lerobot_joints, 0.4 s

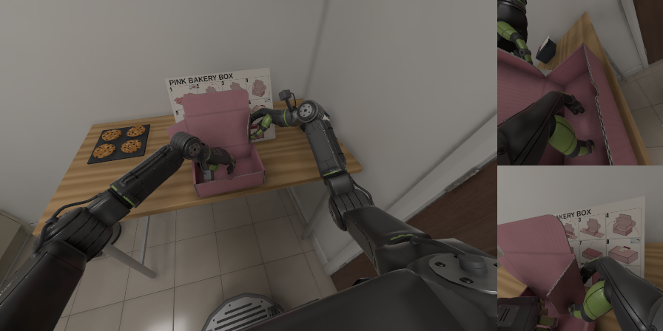R joints 40 22 -5 79 62 -70 22, 625 -186 1006, 4 76 -65, 100 -2 3, 44, tips 14 16 124, 24 74 126, 6 75 125, -10 40 66, -22 39 60. L joints 62 9 -67 69 62 -60 -26, 559 -52 881, 14 10 -98, -29 96 6, 56, tips 15 -10 125, 23 -77 125, 6 -84 125, -10 -40 66, -21 -39 59. Torso joints 453. Base. Head -17 48. Camera 98 -24 1421, 64 -19 -74, -29 -96 0
{"right_j1.pos": 40.0, "right_j2.pos": 22.1, "right_j3.pos": -5.4, "right_j4.pos": 78.7, "right_j5.pos": 61.9, "right_j6.pos": -70.3, "right_j7.pos": 21.5, "right_grip.pos": 45, "right_thumb_x.pos": 13.7, "right_thumb_y.pos": 15.8, "right_thumb_z.pos": 124.4, "right_index_x.pos": 23.6, "right_index_y.pos": 74.0, "right_index_z.pos": 125.6, "right_middle_x.pos": 6.1, "right_middle_y.pos": 74.8, "right_middle_z.pos": 125.1, "right_ring_x.pos": -9.7, "right_ring_y.pos": 40.3, "right_ring_z.pos": 66.0, "right_little_x.pos": -21.7, "right_little_y.pos": 39.3, "right_little_z.pos": 59.8, "left_j1.pos": 61.6, "left_j2.pos": 9.5, "left_j3.pos": -67.0, "left_j4.pos": 68.8, "left_j5.pos": 62.3, "left_j6.pos": -60.3, "left_j7.pos": -25.6, "left_grip.pos": 58, "left_thumb_x.pos": 15.4, "left_thumb_y.pos": -9.8, "left_thumb_z.pos": 124.6, "left_index_x.pos": 23.4, "left_index_y.pos": -77.4, "left_index_z.pos": 124.8, "left_middle_x.pos": 6.2, "left_middle_y.pos": -84.0, "left_middle_z.pos": 125.4, "left_ring_x.pos": -9.6, "left_ring_y.pos": -40.3, "left_ring_z.pos": 66.4, "left_little_x.pos": -21.4, "left_little_y.pos": -39.3, "left_little_z.pos": 59.2, "t1.pos": 453.4, "forward.pos": 0.0, "left.pos": 0.0, "turn_left.pos": 0.0, "pan.pos": -16.6, "tilt.pos": 47.7}

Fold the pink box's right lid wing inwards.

{"right_j1.pos": 39.3, "right_j2.pos": 21.6, "right_j3.pos": -5.4, "right_j4.pos": 79.7, "right_j5.pos": 61.6, "right_j6.pos": -69.6, "right_j7.pos": 21.9, "right_grip.pos": 20, "right_thumb_x.pos": 14.7, "right_thumb_y.pos": 22.5, "right_thumb_z.pos": 124.4, "right_index_x.pos": 23.6, "right_index_y.pos": 65.9, "right_index_z.pos": 125.6, "right_middle_x.pos": 6.0, "right_middle_y.pos": 66.5, "right_middle_z.pos": 125.1, "right_ring_x.pos": -9.7, "right_ring_y.pos": 40.3, "right_ring_z.pos": 66.1, "right_little_x.pos": -21.5, "right_little_y.pos": 39.3, "right_little_z.pos": 59.8, "left_j1.pos": 61.4, "left_j2.pos": 9.0, "left_j3.pos": -67.7, "left_j4.pos": 67.7, "left_j5.pos": 61.9, "left_j6.pos": -60.7, "left_j7.pos": -25.8, "left_grip.pos": 64, "left_thumb_x.pos": 15.4, "left_thumb_y.pos": -9.7, "left_thumb_z.pos": 124.6, "left_index_x.pos": 25.3, "left_index_y.pos": -88.3, "left_index_z.pos": 125.9, "left_middle_x.pos": 6.1, "left_middle_y.pos": -83.5, "left_middle_z.pos": 125.4, "left_ring_x.pos": -9.7, "left_ring_y.pos": -40.4, "left_ring_z.pos": 66.6, "left_little_x.pos": -20.4, "left_little_y.pos": -39.3, "left_little_z.pos": 59.5, "t1.pos": 453.1, "forward.pos": 0.0, "left.pos": -0.1, "turn_left.pos": 0.0, "pan.pos": -16.6, "tilt.pos": 47.7}
